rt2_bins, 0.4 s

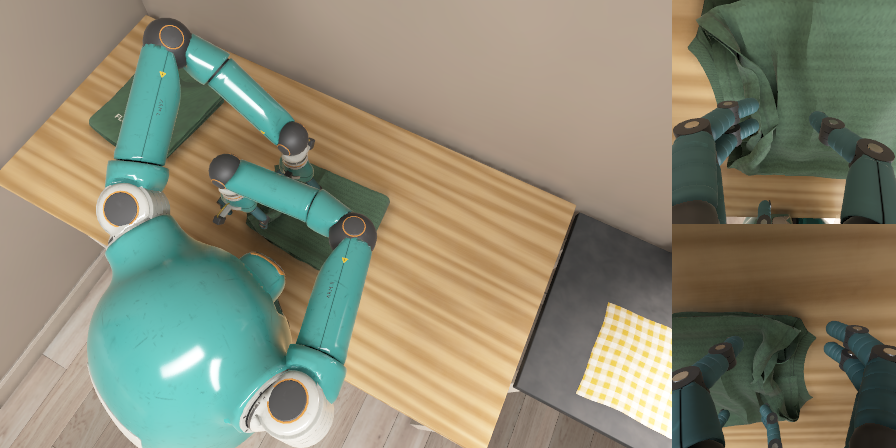R 243 212 891, 1 0 -100, -31 95 0, 82, tips 0 -50 145, 12 49 146, -12 49 147. L 397 188 879, 0 0 -100, 31 -95 0, 50, tips 0 34 145, 12 -33 147, -12 -33 147. Base. Camera 91 -283 1958, 26 28 -92, 74 -67 0

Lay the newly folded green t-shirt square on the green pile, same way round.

0 127 125 128 128 128 128 82 128 128 128 128 128 128 128 128 128 127 123 127 128 128 128 154 128 128 128 128 128 128 128 128 128 128 128 128
